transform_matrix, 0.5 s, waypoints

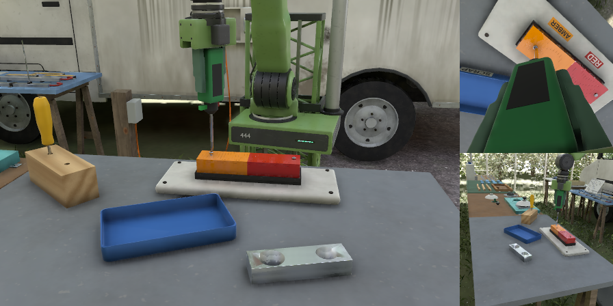R 688 12 210, 1 1 -100, -90 44 0, 41. Base. Camera 1455 323 383, -88 -31 -35, -33 94 -1
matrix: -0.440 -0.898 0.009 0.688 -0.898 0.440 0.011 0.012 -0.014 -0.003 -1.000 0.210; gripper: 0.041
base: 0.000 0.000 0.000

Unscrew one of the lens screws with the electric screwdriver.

matrix: -0.440 -0.898 0.010 0.670 -0.898 0.440 0.011 0.107 -0.014 -0.005 -1.000 0.226; gripper: 0.032
